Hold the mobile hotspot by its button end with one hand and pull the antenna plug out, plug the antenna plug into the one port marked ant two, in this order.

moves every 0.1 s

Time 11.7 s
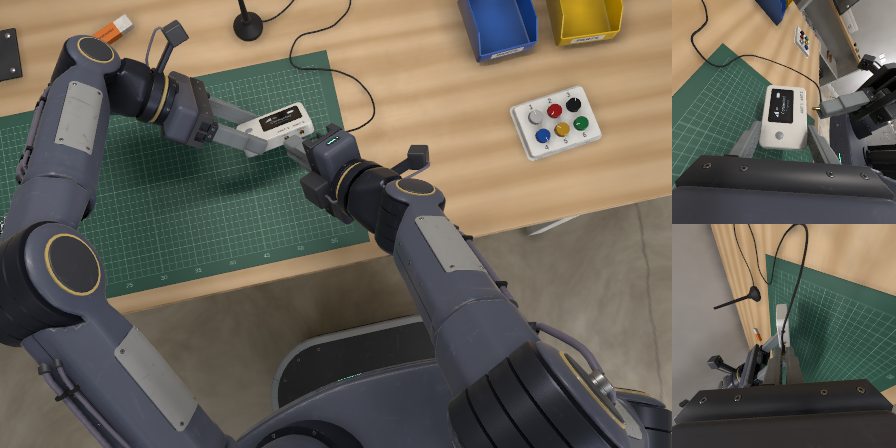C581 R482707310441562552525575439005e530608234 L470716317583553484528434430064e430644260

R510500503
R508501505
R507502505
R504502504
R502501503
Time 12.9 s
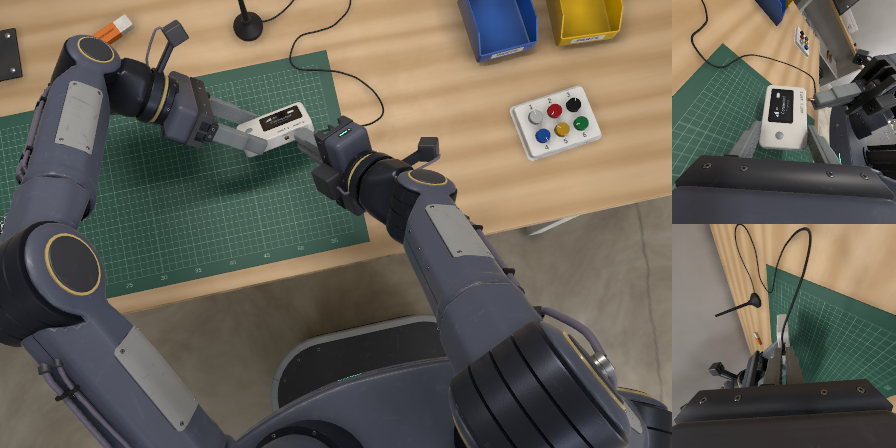C581 R485708313441562552525575439005e530609237 L470716317583553484528434430064e430644260

R500504503e490506501
R499504505e487508500
R499504504 L501498499500501499500
R499504505 L502498499500502498500
R499505505 L503498499500503497500
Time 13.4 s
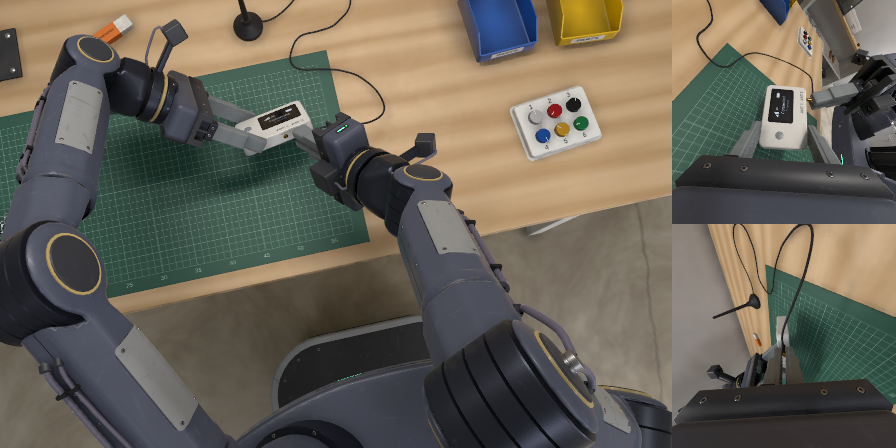C581 R485710315441562552525575439005e526611238 L469716318583554485530435430064e430644260

R499505506 L504497498500504496500
R499505505 L504497497500504495500
R499504505
R499504505 L504495496500505496500
L504495496
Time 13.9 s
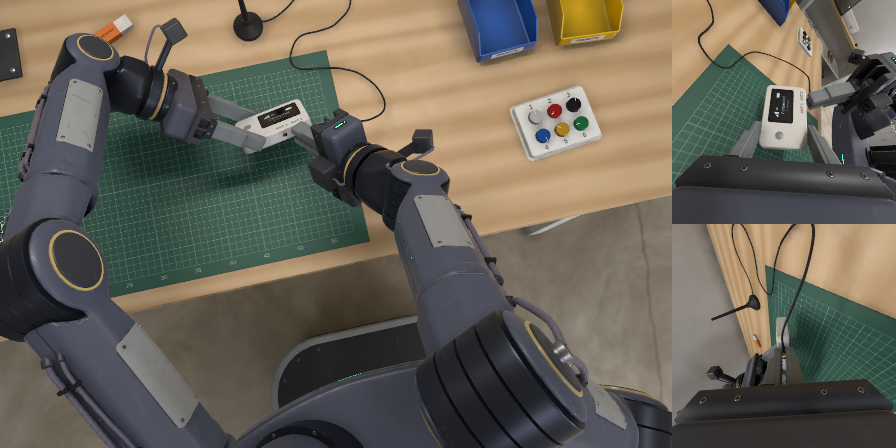C581 R484711317441562552525575439005e525612239 L469717319583553484529435430064e430646261

hold
hold
R501501501 L504495494500503497500
R502499499 L504494494500502497500
R502497497 L504494494500502498500
R502496496 L503495495500501499500
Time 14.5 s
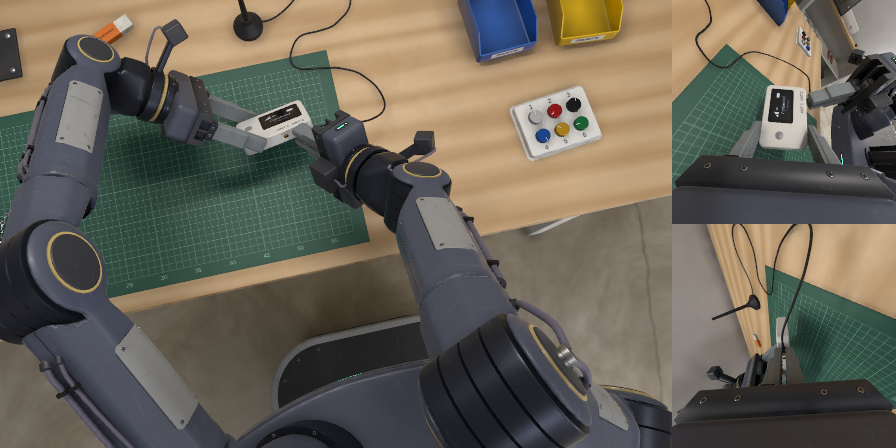C581 R484711316441562552525575439005e526612238 L470716318583553484529435430064e430645260

R502496496 L502496496
R502496496 L501497498500500500500
R502497497
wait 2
R501498498500500500515
hold
